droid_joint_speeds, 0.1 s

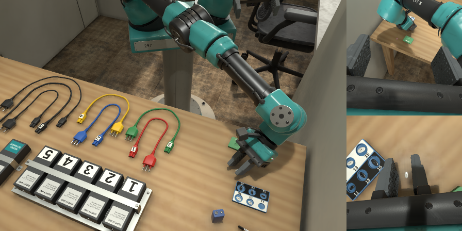R joints -21 88 21 116 -86 101, 812 30 27, 26 -66 -71, -93 -37 0, 23. L joints -29 10 143 36 -47 136, 476 141 301, 94 -14 -30, -18 -98 -10, 94. Camera 1143 -201 686, -63 10 -77, 15 99 0

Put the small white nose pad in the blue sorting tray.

[0.01, -0.01, 0.04, 0.00, 0.02, 0.02, 0.76, 0.00, 0.00, 0.00, 0.00, 0.00, 0.00, 0.00]
